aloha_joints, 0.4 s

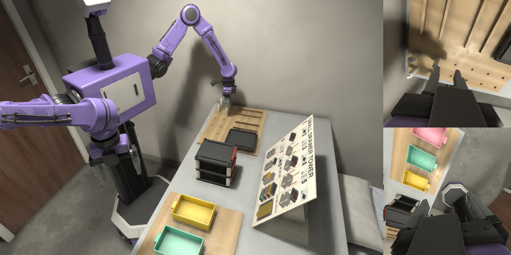R joints 145 52 47 104 88 106 -139, 474 -267 328, 0 0 -100, -58 -82 0, 94. L joints 165 38 -40 115 -23 -37 13, 327 526 105, 0 -1 -100, 43 -90 1, 36. Torso joints 767. Base. Camera 941 -434 821, -55 57 -62, 75 65 -7
[2.879, 0.668, -0.692, 2.007, -0.409, -0.651, 0.229, 0.38, 2.538, 0.902, 0.825, 1.816, 1.527, 1.858, -2.432, 1.00, 0.767, 0.000, 0.000, 0.000]

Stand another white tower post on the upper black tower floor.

[2.891, 0.691, -0.781, 1.973, -0.373, -0.633, 0.000, 0.38, 2.537, 0.902, 0.824, 1.815, 1.527, 1.856, -2.433, 1.00, 0.768, 0.000, 0.000, 0.000]
